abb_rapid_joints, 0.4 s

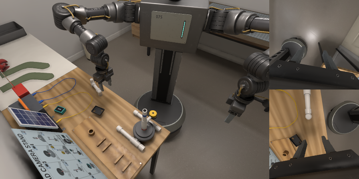R joints 105 44 -118 124 -70 -1 101, 433 -300 894, 0 0 -100, -91 41 -1, 51. L joints 117 49 -127 112 -69 11 41, 480 374 944, 0 0 -100, 95 -31 0, 60. Torso joints 713. Base. Camera 1013 90 1587, -64 -23 -73, -31 95 -2
T_ROB_R: MoveAbsJ [105.2,44.2,-118.0,124.0,-69.8,-0.7,101.0], vmax, fine, tool0;
T_ROB_R: g_MoveTo 51.1;
T_ROB_L: MoveAbsJ [117.1,48.8,-126.8,111.6,-69.2,10.6,41.1], vmax, fine, tool0;
T_ROB_L: g_MoveTo 60.2;
Set_torso [713.4];
Set_base [0.0,0.0,0.0];

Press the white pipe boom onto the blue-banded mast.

T_ROB_R: MoveAbsJ [103.8,56.6,-121.5,123.8,-69.2,-4.9,98.9], vmax, fine, tool0;
T_ROB_L: MoveAbsJ [117.3,48.9,-126.7,111.6,-69.3,10.8,41.0], vmax, fine, tool0;
Set_torso [711.6];
Set_base [-0.1,0.0,0.0];
